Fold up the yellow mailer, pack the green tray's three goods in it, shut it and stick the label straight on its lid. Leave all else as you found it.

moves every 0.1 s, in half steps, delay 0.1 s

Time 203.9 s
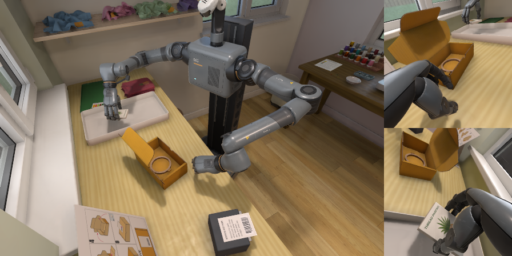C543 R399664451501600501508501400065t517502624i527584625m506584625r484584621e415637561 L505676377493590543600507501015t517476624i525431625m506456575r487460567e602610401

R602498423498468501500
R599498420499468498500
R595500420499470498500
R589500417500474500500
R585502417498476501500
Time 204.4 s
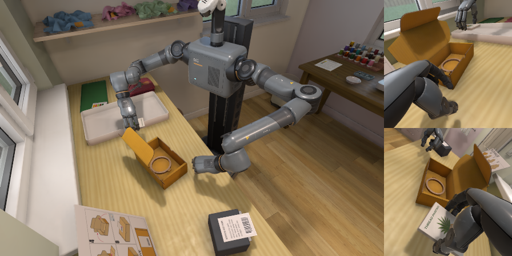C543 R425664430501600501536501407065t517502624i527584625m506584625r484584621e412643539 L505676377493590543600507501015t517476624i525431625m506456575r487460567e602610401

R581502416497478499500
R578502415497478499500
R577502411498478501500
R575502412500480500500t499507501r500499500
R575502412499480498500
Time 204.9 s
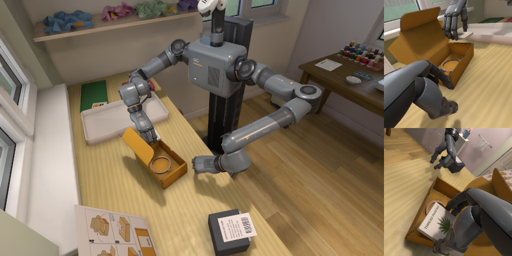C543 R446665407500600501555501416065t517502624i527584625m506584625r484584621e416644512 L505676377493590543600507501015t517476624i525431625m506456575r487460567e602610401

R569502418497480499500
R543500449
R513500483497496499500
Rt501508501r500499500
hold
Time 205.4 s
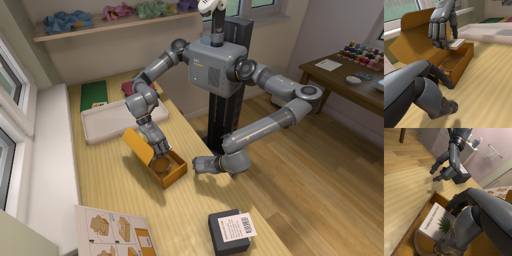C543 R458665393501600501564500423065t516502624i527583625m506584625r484584621e423641493 L505677377493590543600507501015t517476624i525431625m506456575r487460567e602610401

hold
hold
R501516491499496503500
R500534483497494503500
R501554485497494503500
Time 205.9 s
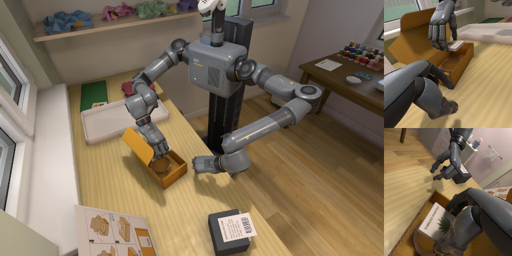C543 R458667393501600500565500424065t516502624i527583625m506584625r484584621e424642493 L505676377493590543600507501015t517476624i525431625m506456575r487460567e602610401

R502564493
R502568499t502508500
R499568503
R499552503
R500534500
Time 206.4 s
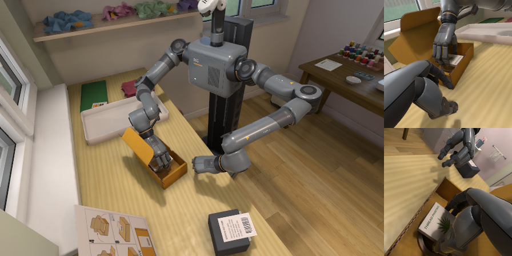C543 R458685391499600499567500425065t517502624i527583625m506584625r484584621e427647494 L505676377493590543600507501015t517476624i525431625m506456575r487460567e602610401

hold
R502504499
R501500502
hold
hold
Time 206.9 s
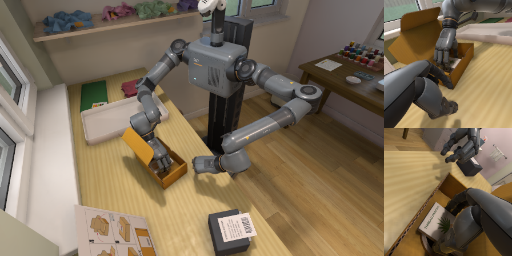C543 R458688391499600499567499425065t517502624i527583625m506584625r484583621e428649494 L505676377493590543600507501015t517476624i525431625m506456575r487460567e602610401

R500502500t499508501r500499500
hold
R500502500
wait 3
R500502500
R500504500
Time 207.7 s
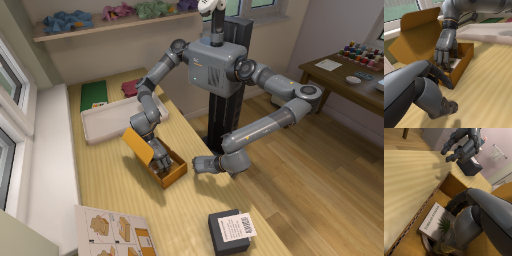C543 R458688391499600499567499425065t516502624i527583625m506584625r484583621e428649495 L505676377493590543600507501015t517476624i525431625m506456575r487460567e602610401

hold
Rt501508500i500496500
hold
hold
R500504500
R500506500
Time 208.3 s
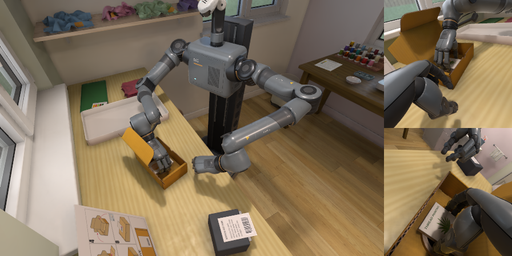C543 R458689390499600499567499425065t517502624i527583625m506584625r484583621e428650495 L505676377493590543600507501015t517476624i525431625m506456575r487460567e602610401

hold
hold
R500500500500500500500
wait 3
Rt501506501
Rt500503500i500499500m500499500
Rt500499500i500501500m500501500r500501500
hold
Rt500499500i500502500m500502500r500503500
Rt500498500i500503500m500503500r500503500
Rt500496500i500505500m500506500r500505500
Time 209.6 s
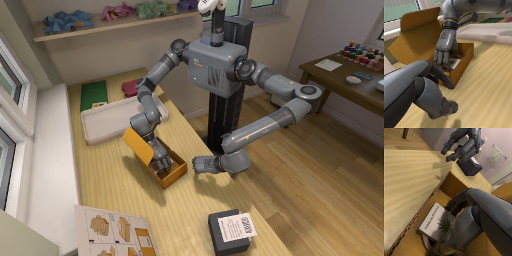C543 R458689390499600498567499425069t517500624i527585625m506585625r484585621e428650495 L505676377493590543600507501015t517476624i525431625m506456575r487460567e602610401

Rt500494500i501510500m500514500r499511500
Rt500497500i501509500m500514500
Rt500501500m500512499
Rm500501500
Rm500497500
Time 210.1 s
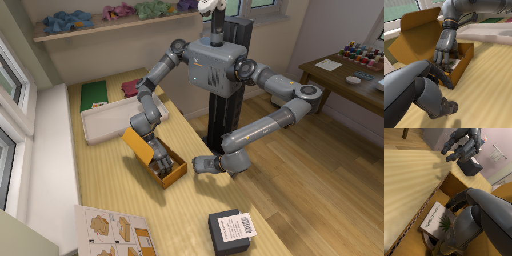C543 R458689390500600498567499425087t517495624i528596625m506600624r483596621e428650495 L505676377493590543600507501015t517476624i525431625m506456575r487460567e602610401

R500500500m500495500
hold
Rm500499500
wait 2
R501466504502500499500
R503430508
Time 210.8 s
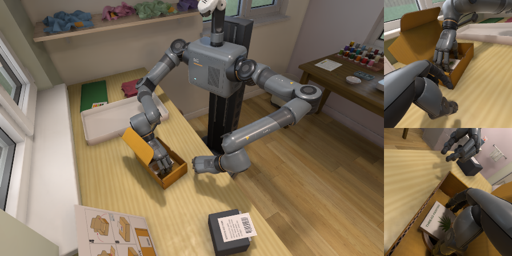C543 R458689390499600498567499425083t517497624i528596625m506597624r483597621e428650495 L505676377493590543600507501015t517476624i525431625m506456575r487460567e602610401

R505412507
R506418504
R503448503
hold
hold
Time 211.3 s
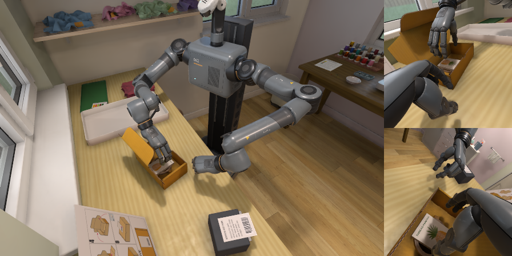C543 R459671392500600499567499425083t517497624i528596625m506597624r483597621e425643493 L505676377493590543600507501015t517476624i525431625m506456575r487460567e602610401

R499500498
R496496506t500503500i500498500m500497500r500497500
R475488532500506500500t500505500i500496500m500495500r500495500
R450480562502514499500i500496500m500495500r500495500
R433480581504516499500t500504500i500496500m500496500r500496500
